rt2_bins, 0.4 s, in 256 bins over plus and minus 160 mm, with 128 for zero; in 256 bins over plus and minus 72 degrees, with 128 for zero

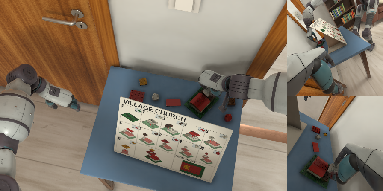R 722 -258 85, 7 -12 -99, 86 50 0, 13, tips 24 35 153, 23 80 155, 9 56 78. L 810 339 96, 0 0 -100, 40 92 0, 50, tips 21 -10 153, 21 -106 155, 8 -54 93. Base. Camera 227 138 1449, 37 -8 -93, -28 -96 -2

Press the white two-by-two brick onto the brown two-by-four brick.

0 127 124 118 127 126 129 255 128 128 128 128 129 128 128 128 128 128 128 128 128 128 128 148 128 128 128 128 128 128 128 128 128 128 128 128
